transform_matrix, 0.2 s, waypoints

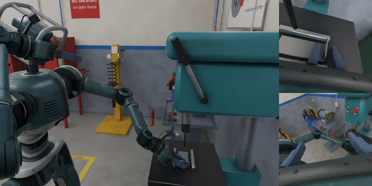R 260 -111 1444, 48 81 -32, 86 -51 -1, 110. L 676 41 952, 85 -1 -53, 0 -100 1, 27. Camera 619 -720 1535, -17 93 -32, 98 18 -1
right matrix: 0.174 0.858 0.483 0.260 0.271 -0.513 0.814 -0.111 0.947 -0.011 -0.322 1.444; gripper: 0.110
left matrix: 0.534 -0.003 0.845 0.676 0.004 -1.000 -0.006 0.041 0.845 0.007 -0.534 0.952; gripper: 0.027

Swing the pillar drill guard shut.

right matrix: 0.174 0.858 0.483 0.260 0.271 -0.513 0.815 -0.111 0.947 -0.011 -0.321 1.444
left matrix: 0.534 -0.002 0.845 0.675 0.005 -1.000 -0.006 0.041 0.845 0.008 -0.534 0.953; gripper: 0.032
